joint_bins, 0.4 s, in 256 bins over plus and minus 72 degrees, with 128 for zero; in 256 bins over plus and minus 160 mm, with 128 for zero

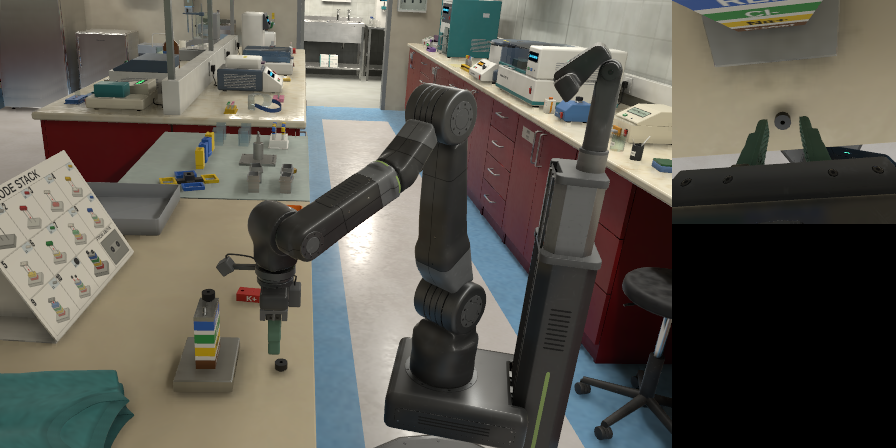R joints -54 20 90 0 70 38, 360 306 61, 0 0 -100, 27 -96 0, 35. Torso joints 252. Base. Camera 65 1204 664, 20 -91 -37, -97 -23 4

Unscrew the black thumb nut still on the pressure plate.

138 132 101 128 151 118 81 128 128 128 128
